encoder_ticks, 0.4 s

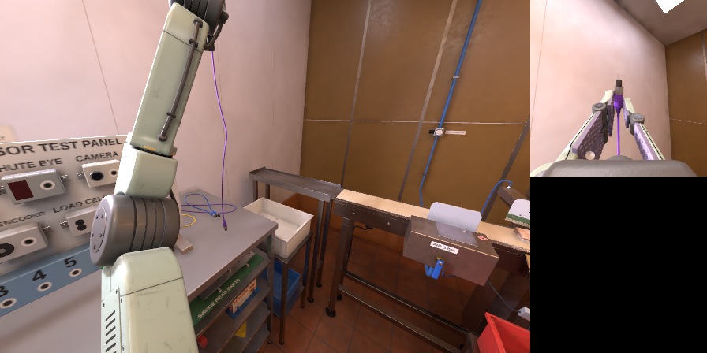R joints -14 117 28 65 -24 -56 -27, 819 -116 1624, 89 -17 42, -19 -98 0, 13. Torso joints 581. Base. Head -22 19. Camera 242 -36 1353, 87 -36 -33, -38 -92 0
1892,3380,2362,2784,1777,1409,1743,13,581,0,0,2048,1793,2268

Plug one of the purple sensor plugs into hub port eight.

1892,3380,2362,2784,1777,1409,1743,0,581,0,0,2048,1793,2268
